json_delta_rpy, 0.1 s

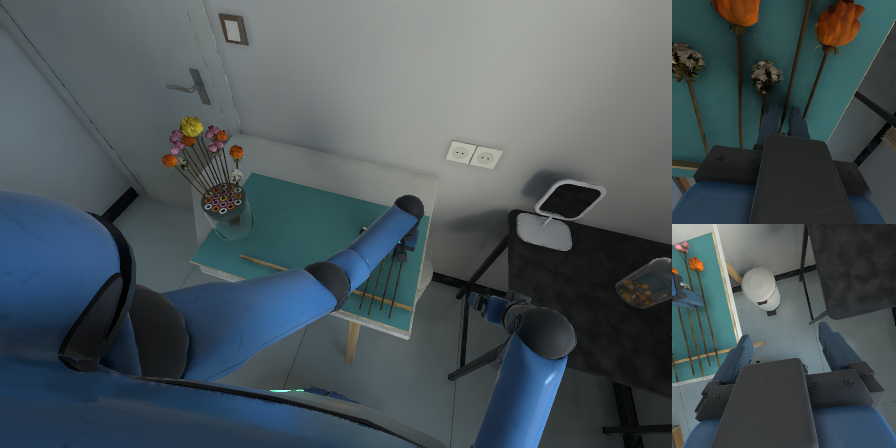R 459 -220 179, 53 0 -85, 0 -100 0, 94. L 606 32 25, 1 0 -100, 6 -100 0, 18. Base. Head 22 54. Camera 98 27 834, 55 22 -81, 37 -93 0

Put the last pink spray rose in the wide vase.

{"left": {"grip": 0.00}}
